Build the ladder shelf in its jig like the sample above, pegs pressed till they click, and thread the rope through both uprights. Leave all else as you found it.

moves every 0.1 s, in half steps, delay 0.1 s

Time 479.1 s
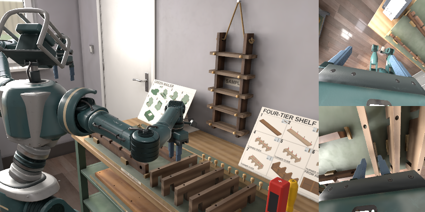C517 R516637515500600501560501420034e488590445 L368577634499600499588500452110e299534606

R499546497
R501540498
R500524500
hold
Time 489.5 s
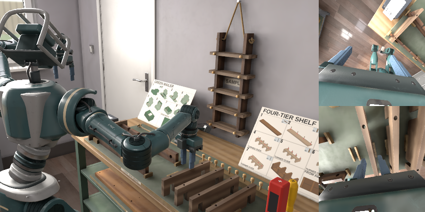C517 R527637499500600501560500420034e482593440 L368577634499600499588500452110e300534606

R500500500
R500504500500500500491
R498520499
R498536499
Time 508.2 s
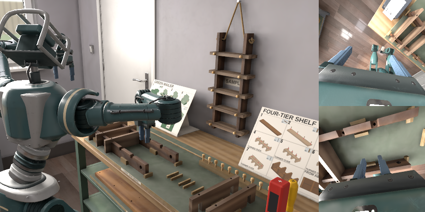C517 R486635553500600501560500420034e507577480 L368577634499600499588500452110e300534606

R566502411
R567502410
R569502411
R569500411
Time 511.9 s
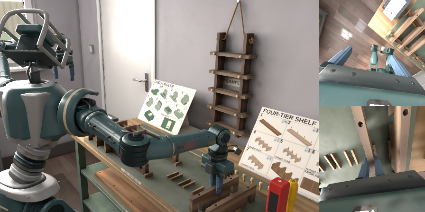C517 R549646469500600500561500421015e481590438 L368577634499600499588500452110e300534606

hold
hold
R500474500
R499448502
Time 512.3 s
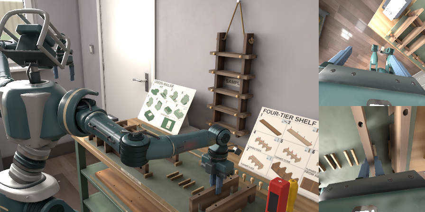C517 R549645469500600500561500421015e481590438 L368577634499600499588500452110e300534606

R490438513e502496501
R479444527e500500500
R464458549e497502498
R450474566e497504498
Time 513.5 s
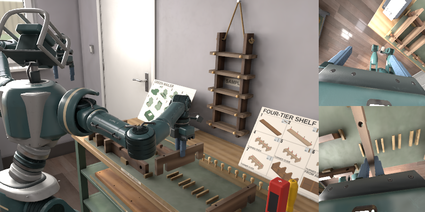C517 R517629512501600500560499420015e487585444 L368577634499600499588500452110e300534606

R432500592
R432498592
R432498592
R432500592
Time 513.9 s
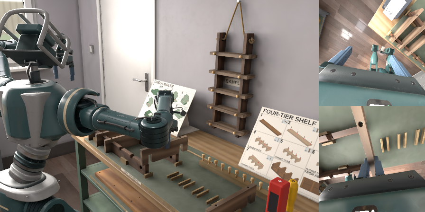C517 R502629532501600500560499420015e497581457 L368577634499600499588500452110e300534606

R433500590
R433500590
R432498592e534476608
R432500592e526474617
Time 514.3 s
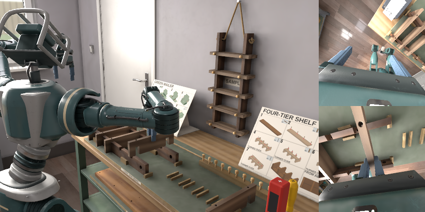C517 R487629551501600500560499420015e506578479 L368577634499600499588500452110e300534606

R435500591e517478617
R436504585e506484615
R446506572
R460506553
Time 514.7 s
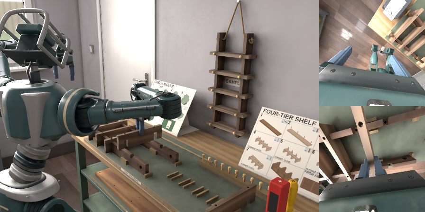C517 R474630569501600500560499420015e508574502 L368577634499600499588500452110e300534606

R481504528
hold
R500500500
R500498500499500502500
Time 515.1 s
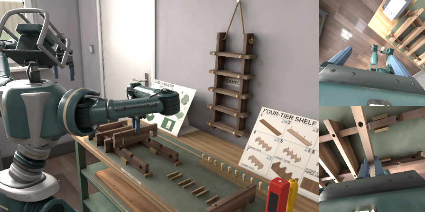C517 R471630572501600500560500420015e508574507 L368577634499600499588500452110e300534606

R500498500
R500500500500500500500
hold
hold
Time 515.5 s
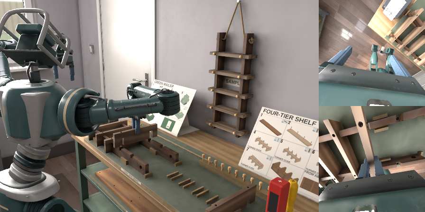C517 R471630573500600500560500420015e508574507 L368577634499600499588500452110e300534606

R502516497501500498500
R503534495
R500548496
R500552500
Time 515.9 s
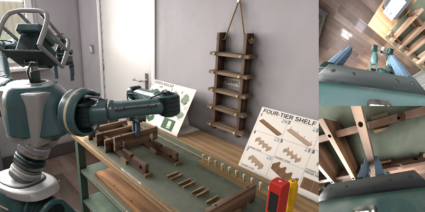C517 R472637572501600500560500420015e508576506 L368577634499600499588500452110e300534606

R500546500
R500536500
R498528499
R500524500
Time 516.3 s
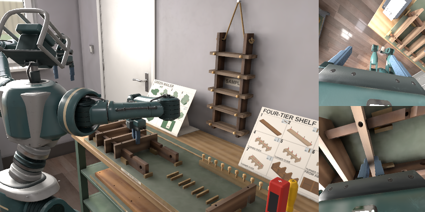C517 R472645572501600501560500420015e508580507 L368577634499600499588500452110e300534606

R500516500
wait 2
R501504498500500500519
R501500498
R501498498
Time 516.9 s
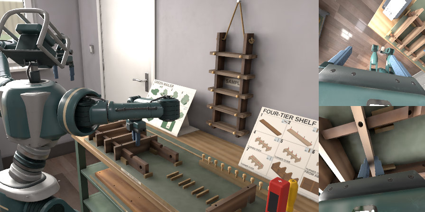C517 R472646572501600501560500420015e508580507 L368577634499600499588500452110e300534606

R501496498
R500492500
R500486500
R501470498e499482497
R503456495
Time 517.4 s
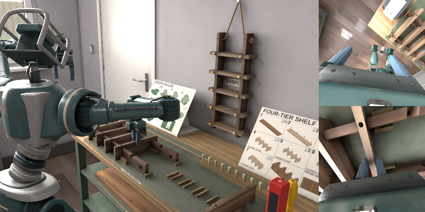C517 R472644572501600501560500420030e508578507 L368577634499600499588500452110e300534606

R512452484
R523460469
R537478452
R549492436
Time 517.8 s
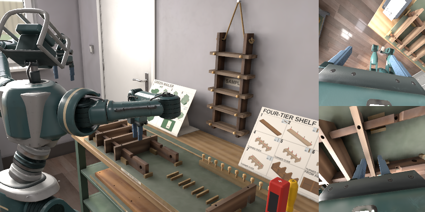C517 R475635567501600501560500420034e508576498 L368577634499600499588500452110e300534606

R557500422
R563500416
R565502413
R565502413
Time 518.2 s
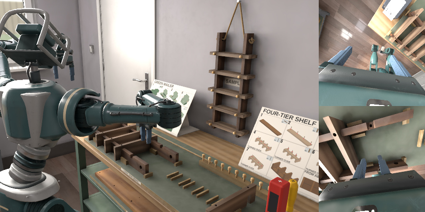C517 R488635551501600501560500420034e505579475 L368577634499600499588500452110e300534606

R565502413
R565500413
R564500415
R564500415e450518431
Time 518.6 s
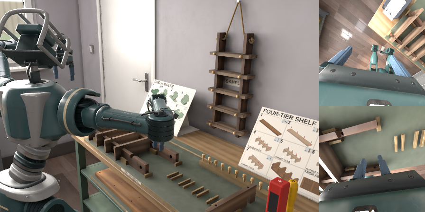C517 R502635532501600501560500420034e496582455 L368577634499600499588500452110e300534606

R565502413e452520439
R565502413e454516448
R565502413e457510454
R565500413e463508464
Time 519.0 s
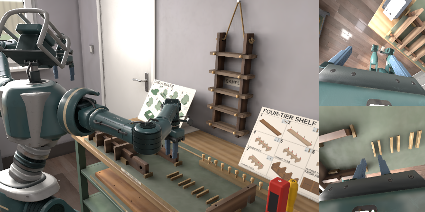C517 R516635514501600501560500420034e486585443 L368577634499600499588500452110e300534606

R565500413e470506473
R567500414e474506478
R565500413e480506483
R565500413
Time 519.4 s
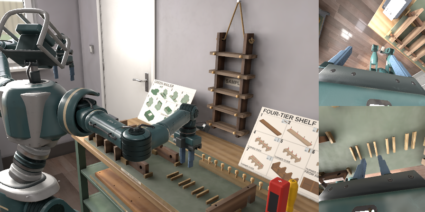C517 R530635495501600501560500420034e480587438 L368577634499600499588500452110e300534606

R565500413
R565502413
R567502414e508502507
R566500416
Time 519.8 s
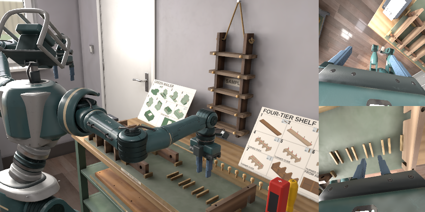C517 R544636477500600501560500420034e480586437 L368577634499600499588500452110e299533606

R566502416498500499500
R562504418
R551504433
R538504451e521502519
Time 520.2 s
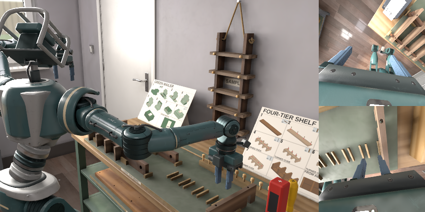C517 R557636459500600501560500420034e485584441 L368577634499600499588500452110e299533606

R521502475
R509500493
hold
hold
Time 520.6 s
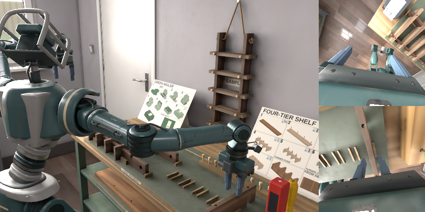C517 R561636454501600500560500420034e486585443 L368577634499600499588500452110e300534606

hold
hold
R499520502499500502491
R499540502
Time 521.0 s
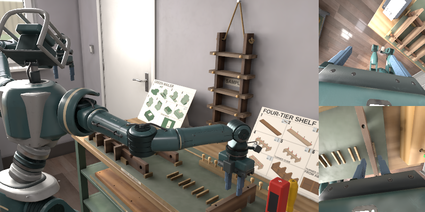C517 R561638454500600500560500420034e486585443 L368577634499600499588500452110e300534606

R499548502
R500542500
R500524500
R500508500
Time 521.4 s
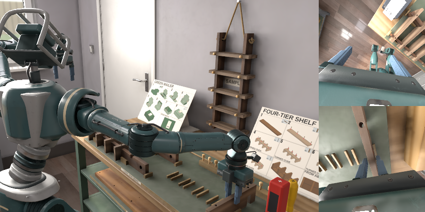C517 R561646454500600500560500420025e487585444 L368577634499600499588500452110e300534606

hold
R498500499500498500483
hold
hold
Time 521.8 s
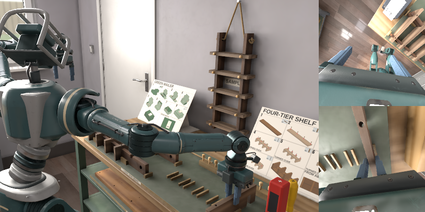C517 R561646454500600500561500420016e487585443 L368577634499600499588500452110e300534606

hold
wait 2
R500474500
R499450502
R491440511
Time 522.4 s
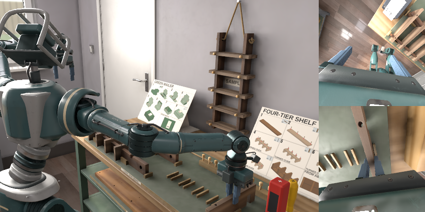C517 R561643454500600500561500421015e486584443 L368577634499600499588500452110e300534606

R482444522e487502490
R468458542
R456474560500502500500
R443482573
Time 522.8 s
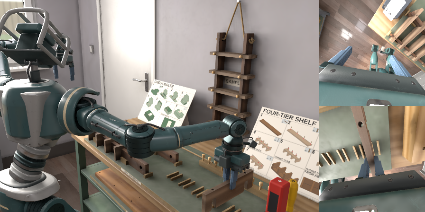C517 R556633461500600500561499420015e483585440 L368577634499600499588500452110e299533606

R437482584e483506485
R434484589e489508491
R434488589e497508498
R434492589
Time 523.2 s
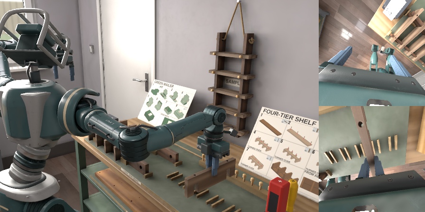C517 R542629478501600499560499420015e480586438 L368577634499600499588500452110e300534606

R434498589
R433500590
R433500590e520500517
R436500590502500501500e525504521
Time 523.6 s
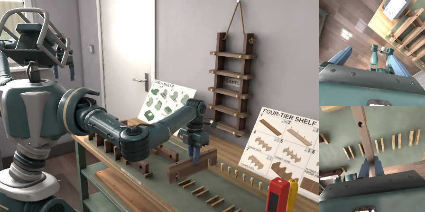C517 R528629497501600499560499420015e483585439 L368577634499600499588500452110e300534606

R436500590
R434500589
R432500588
R434500589
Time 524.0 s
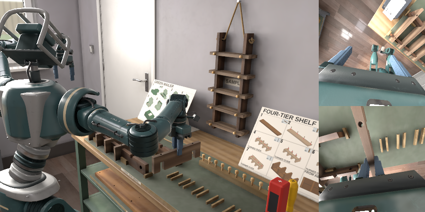C517 R514629515501600499560499420015e490583447 L368577634499600499588500452110e300534606

R436500590
R437500588
R435498587
R435500587
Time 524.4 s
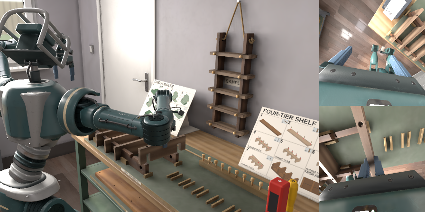C517 R500629534500600499560499420015e500580462 L368577634499600499588500452110e300534606

R439504585
R449508567
R463508548
R480504526
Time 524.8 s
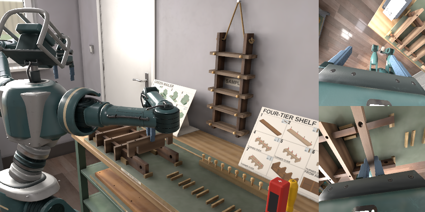C517 R488630550500600500560499420015e506578479 L368577634499600499588500452110e300534606

hold
hold
hold
R503516499
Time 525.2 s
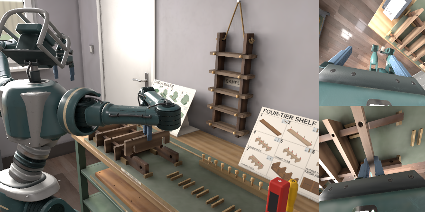C517 R486631552500600500560500420015e507578480 L368577634499600499588500452110e300534606

R504534498502500501500
R502548497
R501550498
R500544500
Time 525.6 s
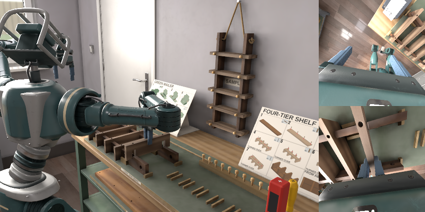C517 R487638552500600501560501420015e506580479 L368577634499600499588500452110e299534606

R500534500
R500528500e501498503 Le501500498
R500524500
R500514500
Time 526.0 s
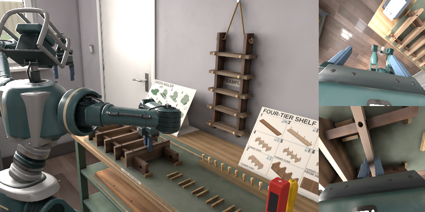C517 R487646552500600501560501420015e507581480 L368577634499600499588500452110e300534606

hold
hold
R501504498500500500513
R503500499
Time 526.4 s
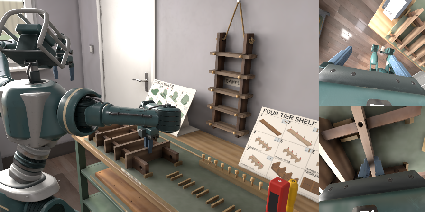C517 R487647552500600500560500420021e507581480 L368577634499600499588500452110e300534606

R502496501
R500494500
R500494500
R500488500
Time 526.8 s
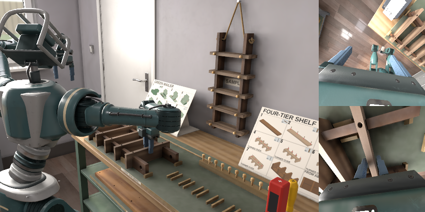C517 R487646552500600501560501420028e506581480 L368577634499600499588500452110e300534606

R500468500
R502450501
R510446499
R523456497
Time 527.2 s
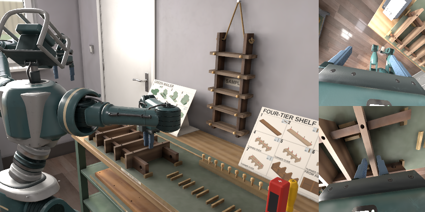C517 R488637552500600501560501420028e506579479 L368577634499600499588500452110e300534606

R544476496
R568494496
R590506493
R606508490
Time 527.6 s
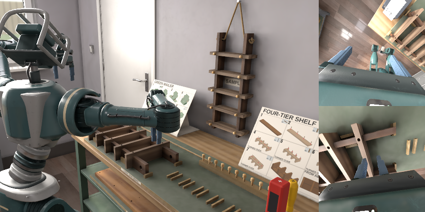C517 R501634551500600501560501420028e505579476 L368577634499600499588500452110e300534606

R613508490
R614508491
R614508491
R616508489
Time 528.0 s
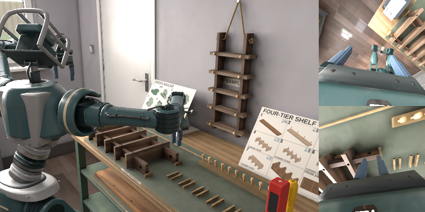C517 R525636549499600501560501420028e506580476 L368577634499600499588500452110e300534606

R612512480500500496500e506494517 Le498500499
R604514469
R581514464
R554516467
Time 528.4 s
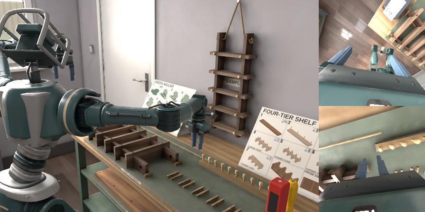C517 R547639543500600501560500420028e506580479 L368577634499600499588500452110e300534606

R528510480
hold
hold
hold
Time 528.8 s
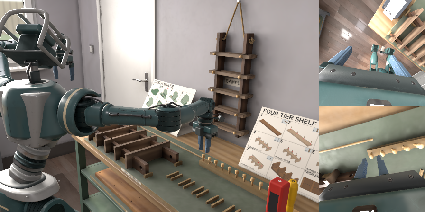C517 R550640540501600501560500420028e506580479 L368577634499600499588500452110e300534606

hold
R499514502499498502494
R497528501
R497534501
